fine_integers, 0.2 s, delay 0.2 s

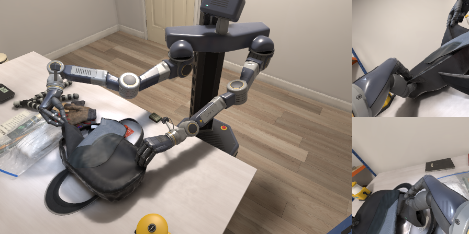R 402 -734 922, 65 53 -54, 63 -77 0, 0, tips 12 36 125, 24 47 125, 7 50 126, -10 43 56, -22 42 51. L 556 -458 832, 37 -70 -61, -29 54 -79, 0, tips 16 -31 123, 21 -45 124, 5 -46 125, -13 -49 120, -27 -49 109. Camera 1083 -408 1547, -71 13 -69, 16 99 1
40243,-73371,92155,-23575,-8426,-12912,0,1188,3572,12498,2355,4674,12456,662,5023,12648,-1004,4329,5582,-2189,4207,5084,55637,-45755,83163,-6359,25712,-12557,0,1611,-3058,12326,2079,-4509,12385,523,-4578,12515,-1265,-4872,12022,-2722,-4866,10889

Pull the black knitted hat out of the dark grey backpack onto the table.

39337,-73960,93885,-24041,-8151,-12807,0,2057,7735,10251,1700,2887,11475,371,2908,11263,-996,4289,5606,-2119,4128,5159,55656,-45744,83207,-6384,25703,-12550,0,1902,-6132,11007,1819,-2866,11539,497,-3707,11985,-1229,-4698,11937,-2714,-4851,10883
